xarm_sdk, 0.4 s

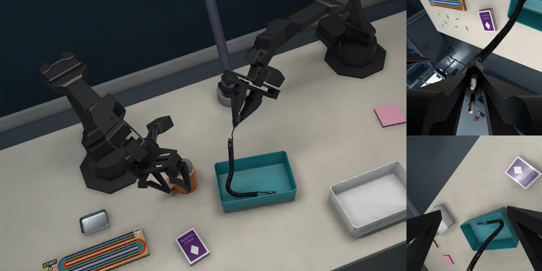R 432 -337 313, 37 35 -86, -61 -60 -51, 66. L 322 -121 311, 47 -68 -57, 34 73 -59, 13. Camera 979 -402 1214, -58 16 -80, 42 90 -12
right.set_servo_cartesian([432.3, -336.9, 313.1, -149.3, -0.4, -45.7])
right.set_gripper_position(850)
left.set_servo_cartesian([321.6, -120.6, 310.8, -133.7, 34.8, -174.0])
left.set_gripper_position(164)

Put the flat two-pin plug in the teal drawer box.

right.set_servo_cartesian([432.5, -336.8, 313.2, -149.3, -0.4, -45.7])
left.set_servo_cartesian([294.3, -99.4, 228.7, -147.0, 32.3, -181.9])
left.set_gripper_position(36)
